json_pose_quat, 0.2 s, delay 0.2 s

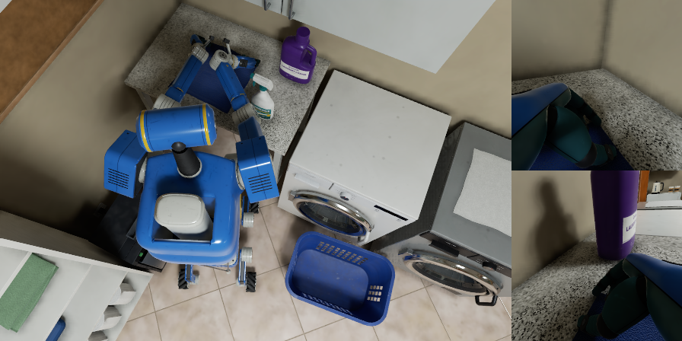R 767 -171 879, 68 -22 -70, -30 -95 0, 22, tips 15 21 124, 15 72 125, 6 44 75. L 866 67 879, 58 -42 -69, -59 -81 0, 22, tips 15 -21 125, 15 -72 125, 6 -44 74. Base. Camera -331 -221 2282, 35 1 -94, 4 -100 1
{"right": {"position": [0.767, -0.171, 0.879], "rotation": [0.060, 0.910, -0.139, 0.385], "gripper": 0.022, "thumb": [0.015, 0.021, 0.124], "index": [0.015, 0.072, 0.125], "middle": [0.006, 0.044, 0.075]}, "left": {"position": [0.866, 0.067, 0.879], "rotation": [0.120, 0.876, -0.283, 0.372], "gripper": 0.022, "thumb": [0.015, -0.021, 0.125], "index": [0.015, -0.072, 0.125], "middle": [0.006, -0.044, 0.074]}, "base": [0.000, 0.000, 0.000]}

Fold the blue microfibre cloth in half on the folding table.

{"right": {"position": [0.768, -0.170, 0.877], "rotation": [0.061, 0.911, -0.138, 0.384], "thumb": [0.015, 0.021, 0.125], "middle": [0.007, 0.044, 0.075]}, "left": {"position": [0.865, 0.068, 0.877], "thumb": [0.014, -0.021, 0.125], "index": [0.015, -0.073, 0.126]}, "base": [0.000, 0.000, 0.001]}
